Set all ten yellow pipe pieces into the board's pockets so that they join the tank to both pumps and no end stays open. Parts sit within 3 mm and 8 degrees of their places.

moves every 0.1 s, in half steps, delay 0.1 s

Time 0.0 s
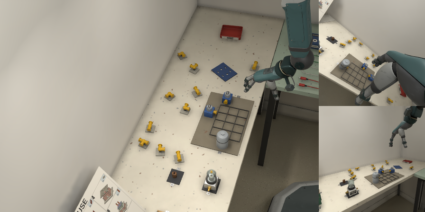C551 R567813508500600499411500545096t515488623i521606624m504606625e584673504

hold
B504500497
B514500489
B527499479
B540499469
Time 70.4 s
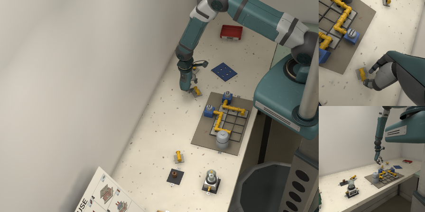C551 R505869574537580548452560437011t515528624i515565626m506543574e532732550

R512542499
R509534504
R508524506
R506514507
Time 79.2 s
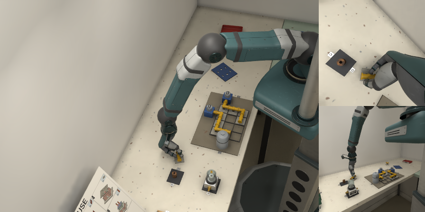C551 R484879486555580475428560533010t515529624i515565626m506543574e520742499

Rt500505500i501494500
hold
Rt500505500i501493500
Rt500501499i500497499
Rt500506498i500494498m500500498
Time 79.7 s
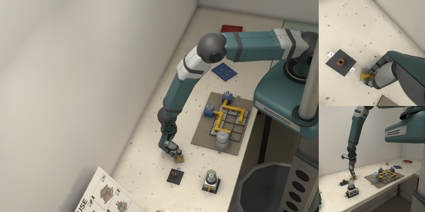C551 R484879486555580475428560533005t515531625i516561626m506543574e520742499

Rt501507497i501493497m500500497
R508490506t500508498i501493498m500500497
R516472514500502500500m500500497
R540460533500508500500m500500497
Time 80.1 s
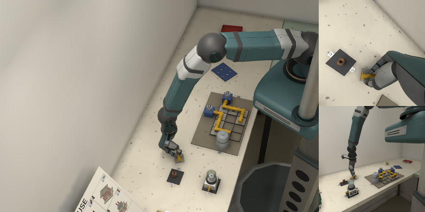C551 R485877487555580475428560533005t515532624i516560626m506544572e521739500

R573460555500516500500m500500497
R594466570500522500500
R600474577500526500500m500500497
R599480581499526498500
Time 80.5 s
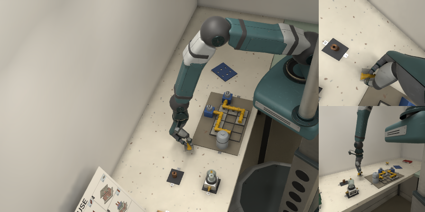C551 R500869499550580468432560543004t515532624i515560626m506544569e525725509

R599484581499526498500m500500497
R601488576499526498500
R610490568500526500500
R616492552500524500500
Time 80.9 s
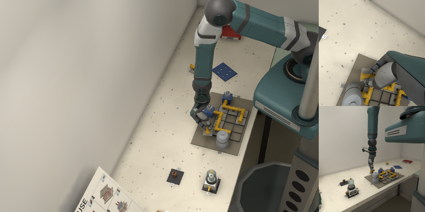C551 R522866515543580458442560555005t515532624i515560626m506544565e530719524

R619496534499520498500
R605502519499514498500
R579504508500510500500
R552506500500506500500
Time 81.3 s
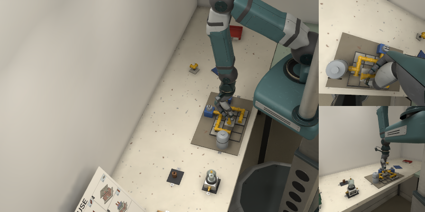C551 R545866522537580453450560563005t515532624i515560626m506544565e532719535

R531506498
R516506498499502498500
hold
hold
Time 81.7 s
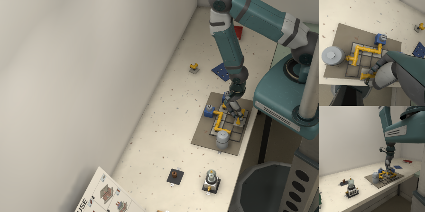C551 R551867521536580452452560564005t515532624i515560626m506544565e531721537

R500500500
hold
R499504498
R497514497
R495522495
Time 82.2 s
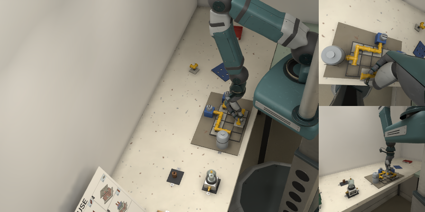C551 R551868521536580452452560564005t515532624i515560626m506544565e531723536

R495528497
R498528501
R501522504
R503516503
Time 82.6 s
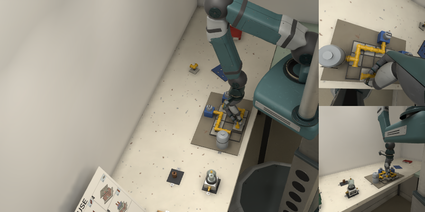C551 R550874521536580452452560564005t515532624i515560626m506544565e528729537

R501512502
R500510500
R500510500
R500508500t501507499m500501499
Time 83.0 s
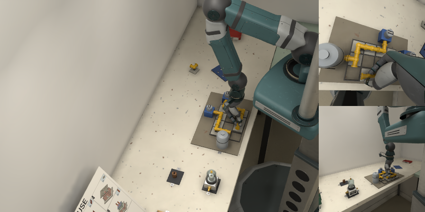C551 R550876521536580452452560564005t515532624i515560626m506544565e527732538

R500506500
R500504500
hold
R500502500
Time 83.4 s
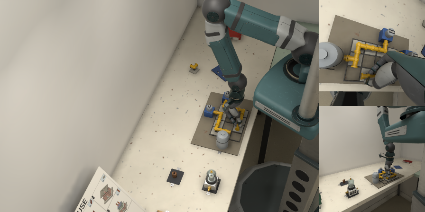C551 R550877521536580452452560564005t515532625i515560626m506545564e526733538

hold
R500500500
Rt501503499i501496499
Rt500501500i500501500
Rt500498500i500502500
Rt500496500i499504500
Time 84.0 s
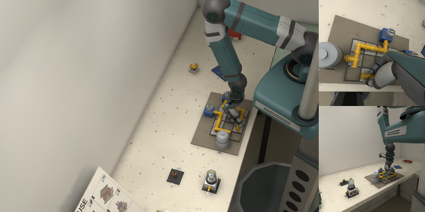C551 R550877521536580452452560564008t515531625i516562626m506545564e526733538

Rt500496500i499504500
Rm500500501
Rt500499500m500500502
hold
R497496503m500500502
R494488508m500500502
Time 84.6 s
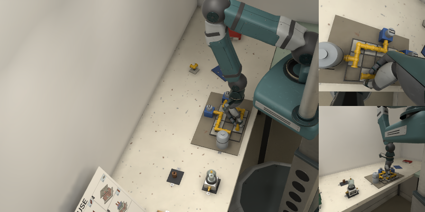C551 R550877521536580452452560564012t515528625i515565626m506545566e527733538

R489478520500502500500m500501503
R485466535500504500500m500500502
R475462561500508500500t500501500m500500502
R464466589500512500500m500500502
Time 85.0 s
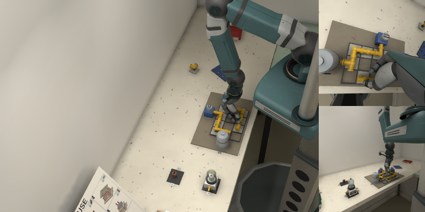C551 R547872527535580451453560565012t515528625i515566626m506545569e533724544

R457474607500514500500m500500502
R454482614500514500500m500500502
R453488616500514500500m500500502
R453494616500514500500m500500502
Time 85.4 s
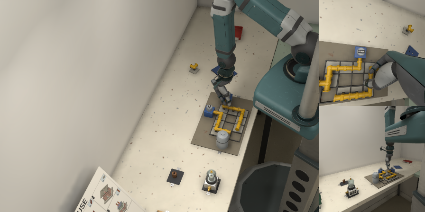C551 R538867550530580448460560569011t515529625i515566626m507545571e543720556

R453496616500516500500
R455498616500516500500m500500502
R454500614500514500500
R452502614501514502500m500499501
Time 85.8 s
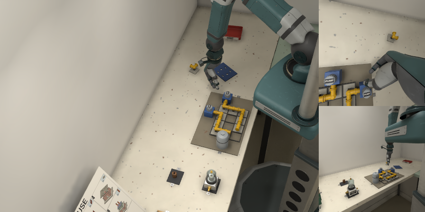C551 R527866575524579444469561573011t515529625i515566626m507544573e548724565

R452502614502516501500
R455502616501516502500
R456504613500514500500
R457504607501514502500
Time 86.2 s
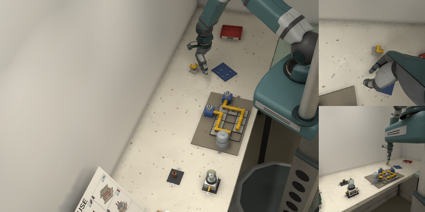C551 R517866599518579442478561576011t515529625i515566626m507544574e550735573

R463506591502512501500
R472506566502508501500
R482508542502506501500
R490510523
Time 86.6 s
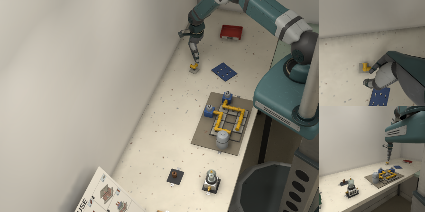C551 R510868617513580441483561578011t515529625i515566626m507544574e550747577

R494508510500502500500
hold
hold
hold
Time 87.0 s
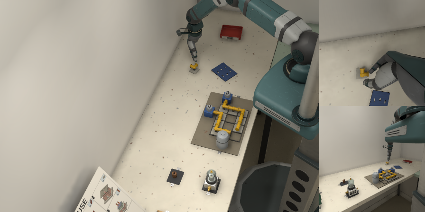C551 R509869619512580441485561578011t515529625i515566626m507544574e550749578

R494518502501506502500
R490536503500510500500
R493542496500508500500
R497536488
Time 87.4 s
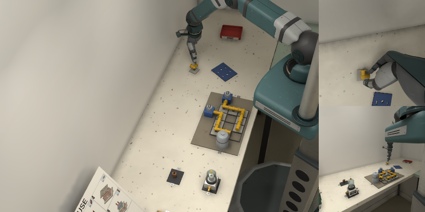C551 R508874619509580440488561579011t515529625i515566626m507544574e550754578

R500524485
R503514489
R502506493
R501502498
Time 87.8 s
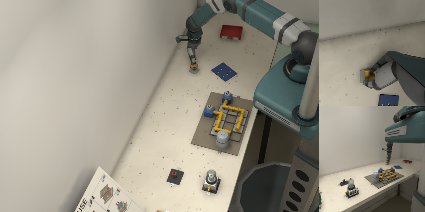C551 R508879616509580440489560579011t515529625i515565626m507544574e549756577

hold
hold
Rt500506500i501493500
hold
Rt500506500i501493500
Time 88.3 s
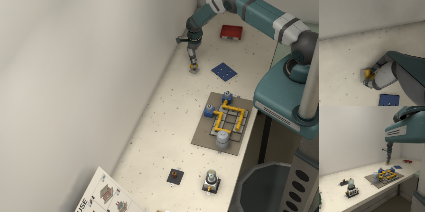C551 R508879616509580440488560579007t515531625i515562626m507543574e549756577

Rt500504499i500496499
Rt500508497i501492497m500500498
Rt500509497m500500497
R502490491t501509497m500500497
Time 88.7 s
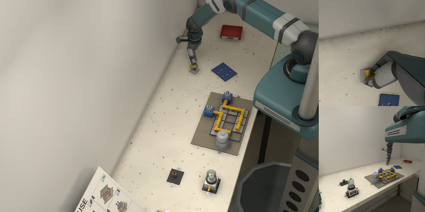C551 R508879616509580440488560579006t515531625i515561626m507544573e549756577

R501472475t501508498m500500497
R510456445500496500500m500500497
R526448412500494500500
R538450388500492500500m500500497
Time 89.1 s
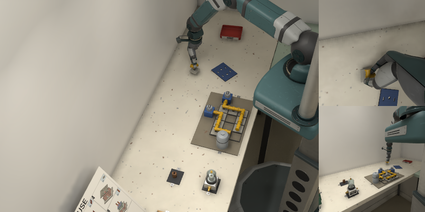C551 R509872608510580441487560579005t515532625i515561626m507544569e548741574

R546460378500490500500
R549472375499490498500m500500497
R549480375498490499500
R548484373498490499500
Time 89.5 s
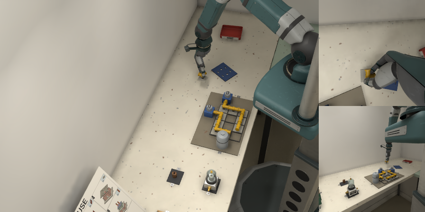C551 R519865582513580442482560578005t515532625i515561626m507544566e547723564

R548486373499490498500
R549490375499490498500
R551492374499490498500
R550496372499490498500
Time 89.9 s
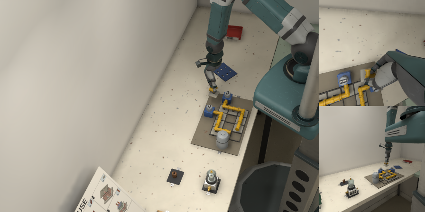C551 R530862555518580443476560576005t515532625i515561626m507544565e544715552

R550500372500490500500
R549508375500490500500
R546514380499492498500
R541518398499492498500
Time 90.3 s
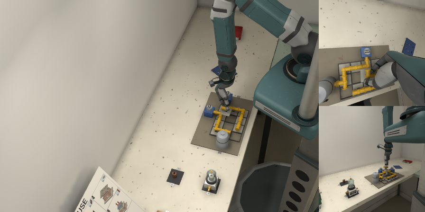C551 R541863527522580444470560574005t515532625i515561626m507544565e535716536

R531518423
R520516451500496500500
R512512474
R505508488
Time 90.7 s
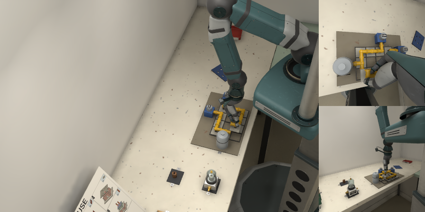C551 R547866513525580445467560573005t515532625i515561626m507544565e528721525

R501504496
hold
hold
R499508498
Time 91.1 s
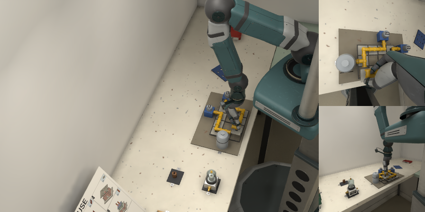C551 R547867511525580445467560573005t515532625i515561626m507544565e528722524

R500518494
R498526494
R497530497
R498526501
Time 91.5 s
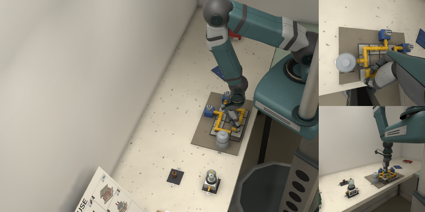C551 R547871511525580445467560573005t515532625i515561626m507544565e525727523

R497520505
R497514505
R501510502
R500508500
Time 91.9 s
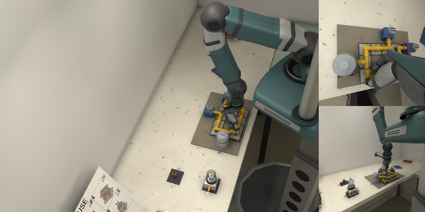C551 R546875511525580445468560573005t515532625i515561626m507544565e524731524

R500508500
R500508500
R501506502
R500504500
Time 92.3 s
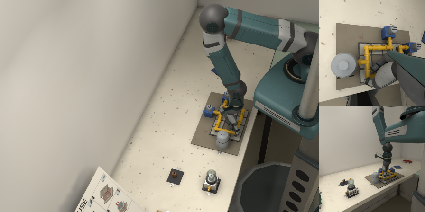C551 R546877511525580445467560573005t515532625i515561626m507544565e523733524

hold
R500500500500498500500
hold
hold
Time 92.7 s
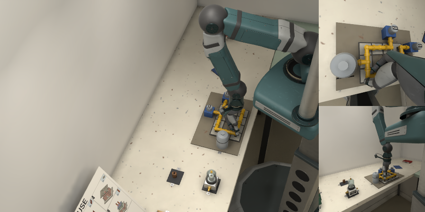C551 R546877511525580445467560573005t515532625i515561626m507544565e523733524

Rt501506498i501494498
Rt500502500i500498500
Rt500499500i500501500
Rt500497500i500503500
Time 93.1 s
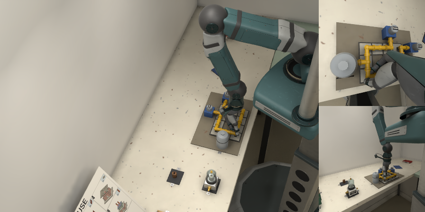C551 R546877511525580445467560573008t515530625i515563626m507544565e523733524

Rt500496500i500504500
hold
Rt500499500m500500502
hold
R501498502i499501500m500500502
R496492509m500500502
R493482519m500500502
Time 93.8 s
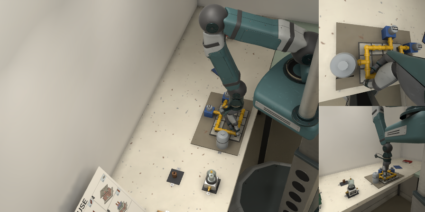C551 R546877512525580445467560573012t515528625i515566626m507544567e523732525

R496462524m499500504
R502444531m499500505
R506428552t500501500
R510420576
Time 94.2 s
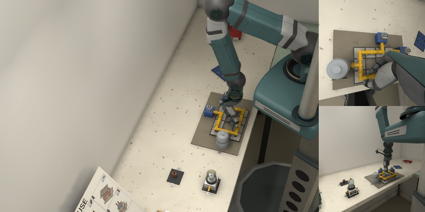C551 R546865519525580445467560573012t515528625i515566626m506543572e531719533

R514424589m500500502
R513436588
R510450568
R504464545
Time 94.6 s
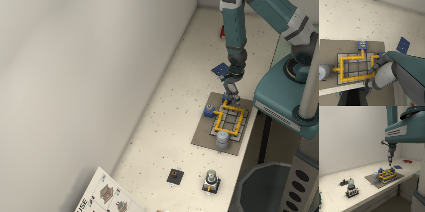C551 R549851537525580445467560573011t515529625i515566626m506543574e549704546

R501478527
R500488516
R500494508
hold
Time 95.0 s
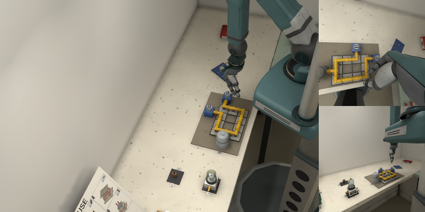C551 R549848541525580445467560573011t515529625i515566626m506543574e554701547

hold
hold
hold
hold
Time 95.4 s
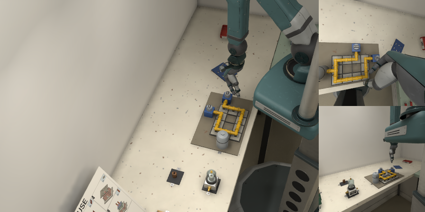C551 R549848541525580445467560573011t515529625i515566626m506543574e554701547

hold
hold
hold
hold
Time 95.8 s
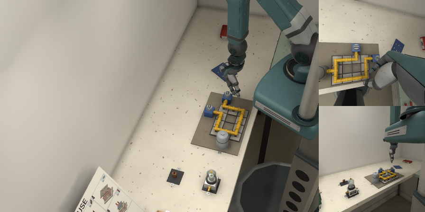C551 R549848541525580445467560573011t515529625i515566626m506543574e554701547

done
